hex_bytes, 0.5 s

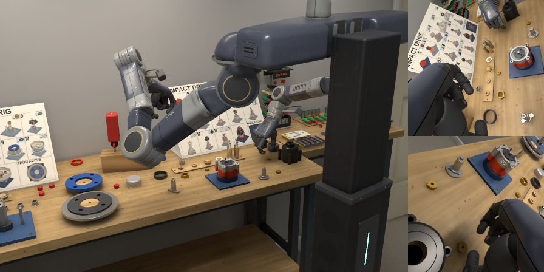R 233 713 1669, 1 100 0, -71 0 -70, 15, tips 17 25 106, 17 68 108, 6 44 74, -10 40 66, -21 39 60. L -147 468 1412, 1 100 1, -60 1 -80, 26, tips 16 -18 107, 16 -75 108, 6 -44 74, -10 -40 66, -22 -39 59. Base. Camera 743, -1 36 93, 100 2 0

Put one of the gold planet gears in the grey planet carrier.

8377D08F1800800800D708008008008008008008008008008008008008008008007FB8007FE800800800CE88177BB7FF813850801800800800800800800800800800800800800
